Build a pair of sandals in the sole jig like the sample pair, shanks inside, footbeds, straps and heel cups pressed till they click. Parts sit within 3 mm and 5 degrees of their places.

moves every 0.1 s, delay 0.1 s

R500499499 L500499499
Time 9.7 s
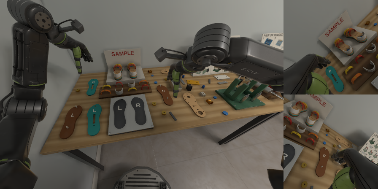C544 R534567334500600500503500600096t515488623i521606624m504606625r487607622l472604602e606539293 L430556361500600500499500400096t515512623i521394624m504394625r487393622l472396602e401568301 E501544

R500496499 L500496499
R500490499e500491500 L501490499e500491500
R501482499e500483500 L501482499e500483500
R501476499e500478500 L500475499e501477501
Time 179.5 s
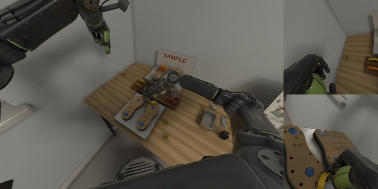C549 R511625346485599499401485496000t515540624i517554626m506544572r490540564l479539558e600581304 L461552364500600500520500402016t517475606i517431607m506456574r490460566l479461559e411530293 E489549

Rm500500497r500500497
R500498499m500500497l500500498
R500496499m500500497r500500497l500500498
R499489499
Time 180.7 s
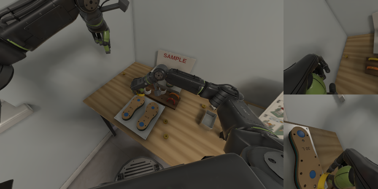C549 R490616356490596526401491496000t515540624i516554626m506545563r490542556l478541551e588579314 L461552364500600500520500402016t517475606i517431607m506456574r490460566l479461559e411530293 E489549

R456498517518503498500
R457499517518503498500e460501512
R456500517518502498500
R460508515516502498500
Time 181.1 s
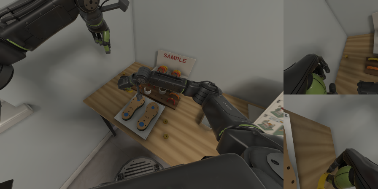C549 R471615365495586550400495497000t515540624i516554626m506545563r490542556l478542550e571580320 L461551364500600500520500402016t517475606i517431607m506456574r490460566l479461559e411529293 E489549

R468523512513501499500
R480530507509501499500
R492527502
R499518500502500500500
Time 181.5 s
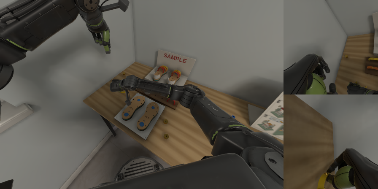C549 R459626370498577563400498499000t515540624i516554626m506545563r490542556l478542550e556586319 L461551364500600500520500402016t517475606i517431607m506456574r490460566l479461559e411529293 E489549

hold
R501501499
hold
hold
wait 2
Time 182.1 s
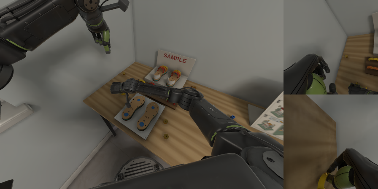C549 R459628370498577564400498498000t515540624i516554626m506545563r490542556l478542550e556588319 L461551364500600500520500402016t517475606i517431607m506456574r490460566l479461559e411529293 E489549

R501499499
hold
R501499499
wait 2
R500504499
R500509499
R500509499
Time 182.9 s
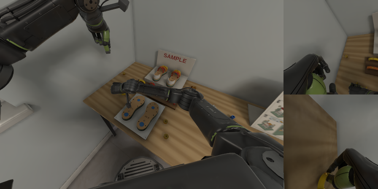C549 R459629370498577564400498499000t515540624i516554626m506545563r490542556l478542550e556588319 L461551364500600500520500402016t517475606i517431607m506456574r490460566l479461559e411529293 E489549

R500505499t502509497i502491497
Rt501503499i501497499
Rt500499500i500501500
R501500499t500497500i499503500
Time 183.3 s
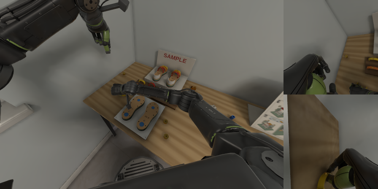C549 R459631370497577564400498498000t515539624i517554626m506545563r490542556l478542550e556589318 L461551364500600500520500402016t517475606i517431607m506456574r490460566l479461559e411529293 E489549

Rt500495500i499505500
Rt500491500i499510500m500498503r500500503l500498504
Ri499511500m500499507r500499504l500499503
Rt500493500i499510499m500500506r500498507l501498506
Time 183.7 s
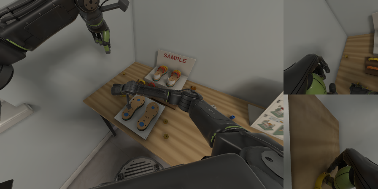C549 R459632370497577564400498498004t515533624i516560625m506544565r490542557l478541552e556590318 L461551364500600500520500402016t517475606i517431607m506456574r490460566l479461559e411530293 E489549

Rt501495500i499506499m500500503r500500504l501499503
Ri499500500m500500502r500500504l500500502
Ri500497501m500500502r500500502l500500502
Ri500496501m500501503r500500502
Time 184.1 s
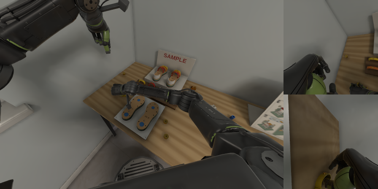C549 R459632370498577564400498498012t514528624i515567625m507543570r490541563l478540556e556590318 L461551364500600500520500402016t517475606i517431607m506456574r490460566l479461559e411530293 E489549

Rt501499500m500500502r500500502
Rt501500501m500500502l501500502
Rm500500502r500499501
R500497499t501502501r500499501
R500493500t501502500
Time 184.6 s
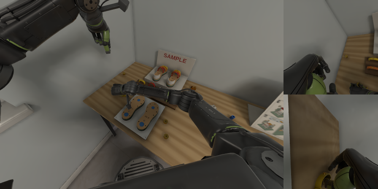C549 R459631370498577564400498498011t514528625i515564626m507544573r490541566l479539559e556590318 L461551364500600500520500402016t517475606i517431607m506456574r490460566l479461559e411529293 E489549

R500487500
R501482499t500496500i500505500
R501479498500503500500t500483500i500517500
R501480498500506500500t500476500i500524500
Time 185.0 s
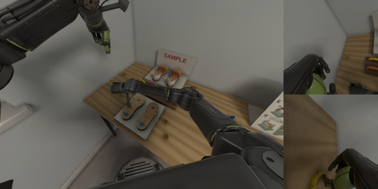C549 R459627370498577564400498498010t515529625i515564626m507544574r490540566l479539559e556587319 L461551364500600500520500402016t517475606i517431607m506456574r490460566l479461559e411529293 E489549

R500487498500509499500
R501494499500512499500
R501498498500513499500
R501499497500513498500
